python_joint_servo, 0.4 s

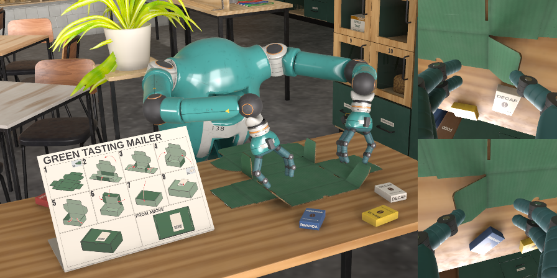R joints 104 50 -62 77 86 -78 -43, 651 -97 861, 20 25 -95, -6 97 24, 61, tips 0 -38 145, 12 41 147, -12 41 147. L joints 98 59 -56 78 88 -80 -52, 651 187 862, 19 -25 -95, 5 97 -24, 61, tips 0 37 145, 12 -40 146, -12 -41 147. Torso joints 373. Base. Camera 2121 -964 1608, -86 38 -34, 42 90 -5
right.servo_j([1.808, 0.880, -1.080, 1.351, 1.493, -1.353, -0.747])
right.gripper.move(0.061)
right.move_thumb(0.000, -0.038, 0.145)
right.move_index(0.012, 0.041, 0.147)
right.move_middle(-0.012, 0.041, 0.147)
left.servo_j([1.705, 1.037, -0.975, 1.369, 1.530, -1.395, -0.902])
left.gripper.move(0.061)
left.move_thumb(0.000, 0.037, 0.145)
left.move_index(0.012, -0.040, 0.146)
left.move_middle(-0.012, -0.041, 0.147)
torso.move(0.373)
base.move(0.000, 0.000, 0.000)

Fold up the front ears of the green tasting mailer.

right.servo_j([1.776, 0.906, -1.116, 1.360, 1.436, -1.358, -0.754])
right.gripper.move(0.065)
right.move_thumb(0.000, -0.042, 0.145)
left.servo_j([1.684, 1.063, -1.034, 1.365, 1.486, -1.377, -0.913])
left.gripper.move(0.064)
left.move_thumb(0.000, 0.041, 0.145)
left.move_index(0.012, -0.041, 0.146)
left.move_middle(-0.012, -0.041, 0.146)
torso.move(0.374)
